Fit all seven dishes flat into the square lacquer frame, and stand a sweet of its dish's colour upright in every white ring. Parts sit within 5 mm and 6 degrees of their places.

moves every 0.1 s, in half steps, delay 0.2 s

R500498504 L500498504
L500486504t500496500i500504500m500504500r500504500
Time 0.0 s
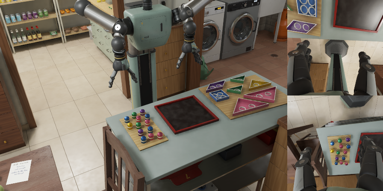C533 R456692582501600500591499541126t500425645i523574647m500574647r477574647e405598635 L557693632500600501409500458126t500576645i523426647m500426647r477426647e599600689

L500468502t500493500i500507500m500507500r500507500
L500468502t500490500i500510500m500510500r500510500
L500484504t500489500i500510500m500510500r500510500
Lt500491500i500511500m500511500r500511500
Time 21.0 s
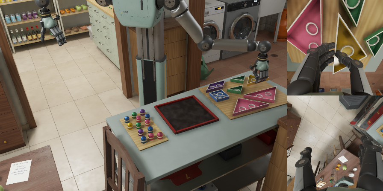C533 R352642627500600499592500460126t500425645i523574647m500574647r477574647e357548700 L670729632502600500462501592000t500507644i523493646m500493646r477493646e582672654

L383498459500482500500
L383498459498482500500
L383498459500482502500
L381498459500482502500
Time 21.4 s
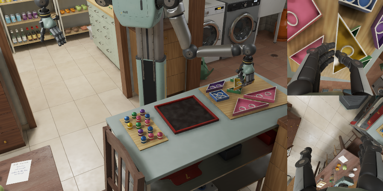C533 R351642627500600499592500460126t500425645i523574647m500574647r477574647e357548700 L644728622502600501449500586000t500507644i523493646m500493646r477493646e559682652

L381498461500482502500
L383498461500482500500
L383498461500482500500
L381498463500482502500
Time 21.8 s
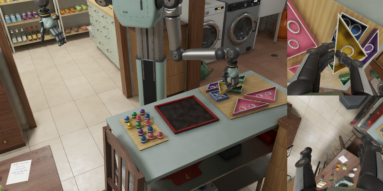C533 R351642627500600499592500460126t500425645i523574647m500574647r477574647e357548700 L617728613502600501438500579000t500507644i523493646m500493646r477493646e539687656

L383498465500482502500
L379500463500480502500
L381500463498482502500
L385498462498482500500
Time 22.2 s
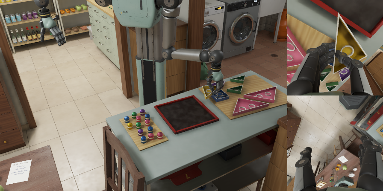C533 R351642628500600499592500460126t500425645i523574647m500574647r477574647e357548700 L591728604503600502428501569000t500507644i523493646m500493646r477493646e528687666

L383498463500482500500
L381498465500482502500
L381498465500482502500
L383500465500482502500
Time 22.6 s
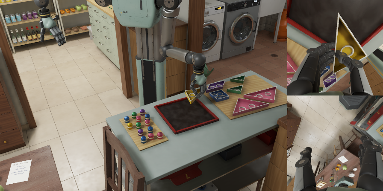C533 R351642628500600499592499460126t500425645i523574647m500574647r477574647e357548700 L564728596503600502419501559000t500507644i523493646m500493646r477493646e526686675

L383502465500482502500
L388506468498482500500
L421516479498486500500
L456524487500492502500
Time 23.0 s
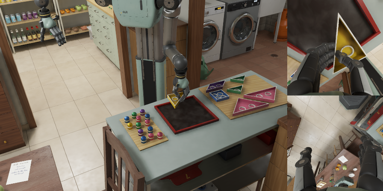C533 R351642628500600499592499460126t500425645i523574647m500574647r477574647e356548700 L537728588502600502412501547000t500507644i523493646m500493646r477493646e531686675

L483516494
L498504498
hold
hold
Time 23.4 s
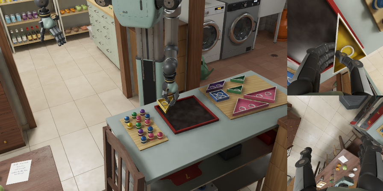C533 R351642628500600499592499460126t500425645i523574647m500574647r477574647e356548700 L524732584503600502409501540000t500507644i523493646m500493646r477493646e533687672

hold
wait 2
L504500500
hold
L504498502
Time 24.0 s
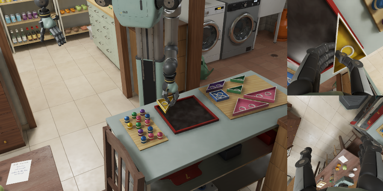C533 R351642628500600499592499460126t500425645i523574647m500574647r477574647e356548700 L524732584502600502409501541000t500507644i523493646m500493646r477493646e533687672

hold
Lt500473483r500516492
L502500502
L502506504
L504508504500498500500
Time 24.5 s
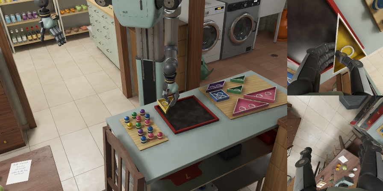C533 R351642628500600499592499460126t500425645i523574647m500574647r477574647e356548700 L525732584502600502409501541000t500507644i523493646m500493646r477493646e533687672

L504508504
L502510504
L502510504
L502510502500500500500
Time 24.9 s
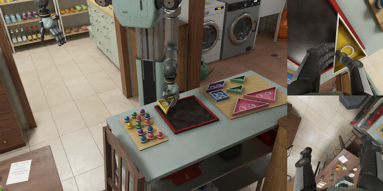C533 R351642628500600499592499460126t500425645i523574647m500574647r477574647e356548700 L525734585502600502408501540000t500507644i523493646m500493646r477493646e533687672

L502510502
L502510502
L502508502
L502508502
